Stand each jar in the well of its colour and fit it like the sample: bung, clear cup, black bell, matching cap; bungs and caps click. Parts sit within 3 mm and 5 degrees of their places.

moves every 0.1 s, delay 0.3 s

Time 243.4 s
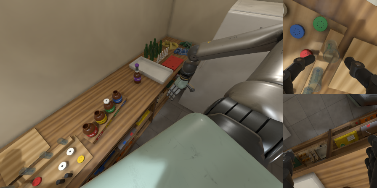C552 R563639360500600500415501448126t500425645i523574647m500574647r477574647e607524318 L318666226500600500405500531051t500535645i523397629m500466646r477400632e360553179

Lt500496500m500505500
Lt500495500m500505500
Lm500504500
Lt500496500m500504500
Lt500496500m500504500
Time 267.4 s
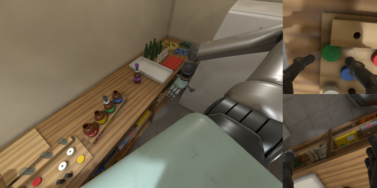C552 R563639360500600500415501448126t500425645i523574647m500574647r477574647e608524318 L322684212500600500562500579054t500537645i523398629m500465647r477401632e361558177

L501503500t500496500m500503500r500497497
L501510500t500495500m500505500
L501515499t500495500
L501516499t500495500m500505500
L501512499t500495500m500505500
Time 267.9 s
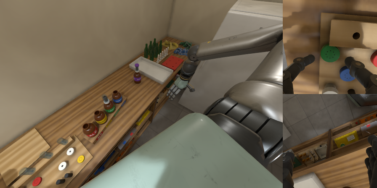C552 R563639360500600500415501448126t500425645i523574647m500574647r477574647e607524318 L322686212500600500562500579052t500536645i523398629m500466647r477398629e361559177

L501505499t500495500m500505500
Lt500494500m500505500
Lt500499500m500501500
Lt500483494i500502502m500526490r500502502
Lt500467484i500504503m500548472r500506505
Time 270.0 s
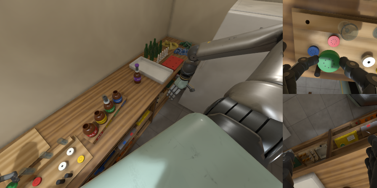C552 R563639360500600500414501448126t500425645i523574647m500574647r477574647e607524318 L341658237503600498556500583033t500525643i523420644m500474645r477421645e360553178

L533488540499496497500
L532489539499496497500
L532489540499496498500
L531488540499496498500
L531488540499496497500e502490544
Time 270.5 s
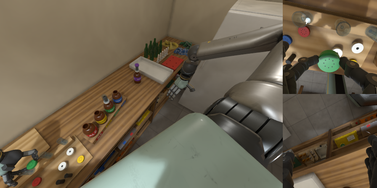C552 R563639360500600500414501448126t500425645i523574647m500574647r477574647e608524317 L358651259507600496550500587033t500525643i523422645m500474645r477423645e357550197

L532488540499496497500e506487547
L531488540499496498500e507490544
L531489539499496498500e510490544
L531488539500497498500e514487545
L530488540500496498500e515491542
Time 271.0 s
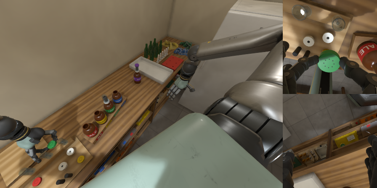C552 R563639360500600500415501448126t500425645i523574647m500574647r477574647e608524318 L374646279511599494544500590033t500525643i523422645m500474645r477423645e358547216

L530489539499496497500e517497541
L530489538499496497500
L531489540500496498500
L531489540500496498500e525495540
L531488539500497498500e529489539
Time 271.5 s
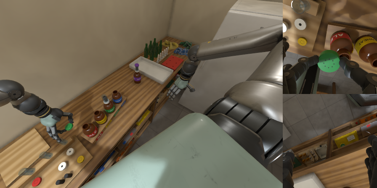C552 R563639360500600500414500448126t500425645i523574647m500574647r477574647e607524317 L391640301516599493537501593033t500525643i523422645m500474645r477423645e365542238

L530488539500497498500e531492537
L531488539500496498500
L530488539500496498500
L530489539500497498500
L530489538501497498500
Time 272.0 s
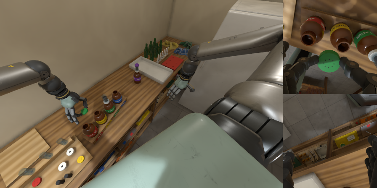C552 R563639360500600500414500448126t500425645i523574647m500574647r477574647e607524317 L408634323520598493531501595033t500525643i523422645m500474645r477423645e379538259

L528491535501497498500
L523493529
L518495522500498499500
L512496514
L504498504
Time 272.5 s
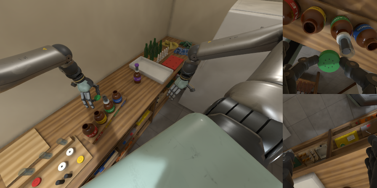C552 R563639359500600500414500448126t500425645i523574647m500574647r477574647e607524317 L426629346525597494524500597033t500525643i523422645m500474645r477423645e404539278

hold
hold
hold
hold
hold
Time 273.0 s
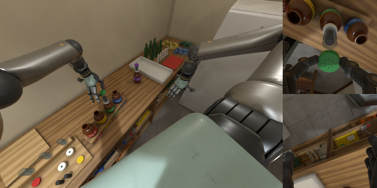C552 R563639359500600500414500448126t500425645i523574647m500574647r477574647e607524317 L430627352525597494523500597033t500525643i523422645m500474645r477423645e411540282

L500500496
hold
hold
hold
L500499497
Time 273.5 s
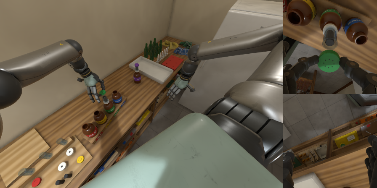C552 R563639359500600500414500448126t500425645i523574647m500574647r477574647e607524317 L430628352525597494523500597033t500525643i523422645m500474645r477423645e410540281

hold
L496506499
L491515501499500501500
L491518501
L495515500
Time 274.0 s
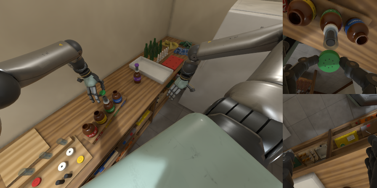C552 R563639359500600500414500448126t500425645i523574647m500574647r477574647e607524317 L430628352525597494523500597033t500525643i523422645m500474645r477423645e410540281

L497510498
L498505497
L503501495
L507500495
L506501496
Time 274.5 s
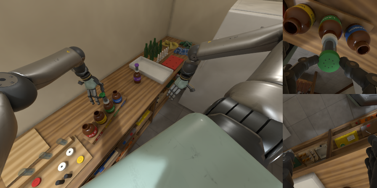C552 R563639359500600500414500448126t500425645i523574647m500574647r477574647e607524316 L426636353525597493523501597033t500525643i523422645m500474645r477423645e415546283

L503502496
L502502496501500506500
L502501496503500513500
L503500497504500516500
L501499497504500516500
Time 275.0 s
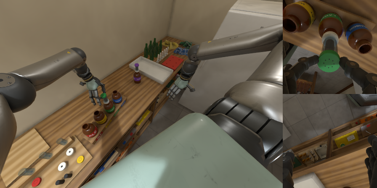C552 R563639359500600500414500448126t500425645i523574647m500574647r477574647e607524317 L428637352523597493523501597033t500525643i523422645m500474645r477423645e414546283

L500499497503500511500
hold
L499499498500500501500
hold
hold
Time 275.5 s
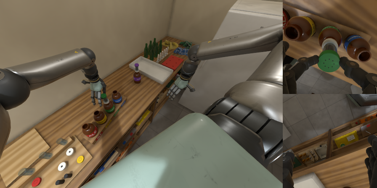C552 R563639359500600500415500448126t500425645i523574647m500574647r477574647e607524317 L429637352500600499522501597033t500525643i523422645m500474645r477423645e413542283

L500499498
hold
L500500498
hold
L499503498
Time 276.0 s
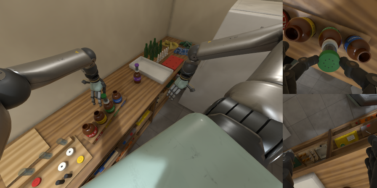C552 R563639359500600500414500448126t500425645i523574647m500574647r477574647e607524317 L429637352499600499523501597033t500525643i523422645m500474645r477423645e414542283

L499507498
L500510498
L500512497
L500513497t500460478
Lt500459477m500559457
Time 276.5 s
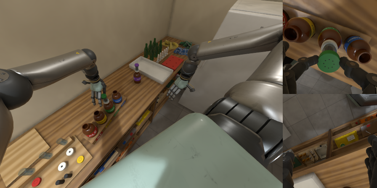C552 R563639360500600500414501448126t500425645i523574647m500574647r477574647e607524317 L428639353499600499522501597033t500525643i523422645m500474645r477423645e415543284

L499505498
L499499498
L500498497
L500498497
hold
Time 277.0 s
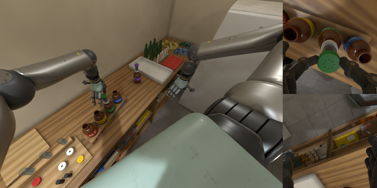C552 R563639360500600500415500448126t500425645i523574647m500574647r477574647e607524318 L428639353499600499523501597033t500525643i523422645m500474645r477423645e415544284

hold
hold
hold
hold
L499499499
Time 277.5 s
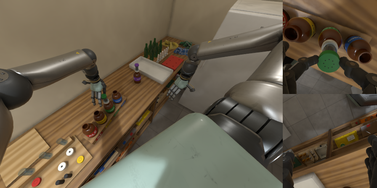C552 R563639359500600500414500448126t500425645i523574647m500574647r477574647e607524317 L429639352499600499523501597033t500525643i523422645m500474645r477423645e415543283

hold
L499499498
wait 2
Lt500473488m500542479
Lt500495499m500509499
Lt500501500m500500501
